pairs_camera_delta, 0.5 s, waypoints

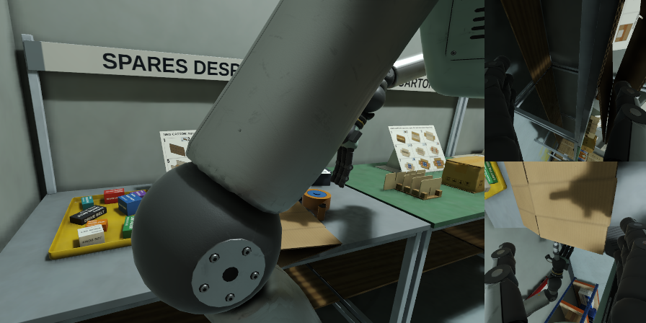R 226 17 753, -56 83 10, 80 50 32, 126, tips 0 -76 145, 23 74 147, 0 75 146, -23 74 147. L 73 320 606, -11 17 98, 0 -99 17, 126, tips 0 75 145, 23 -74 147, 0 -74 147, -23 -74 147. Base. Camera 1247, 3 -97 -25

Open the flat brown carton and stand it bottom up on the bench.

R: position x=+0 y=+0 z=+0 thumb thumb_x=+0 thumb_y=+0 thumb_z=+0 index index_x=+0 index_y=+0 index_z=+0 ring ring_x=+0 ring_y=-1 ring_z=+1 | L: position x=-4 y=-28 z=-3 rotation rx=-2.4 ry=+0.8 rz=+0.1 grip=-27 thumb thumb_x=+0 thumb_y=-16 thumb_z=-1 index index_x=+0 index_y=+18 index_z=-1 middle middle_x=+0 middle_y=+18 middle_z=-1 ring ring_x=+0 ring_y=+18 ring_z=-1 | base forward=+0 left=+0 turn_left=+0.0
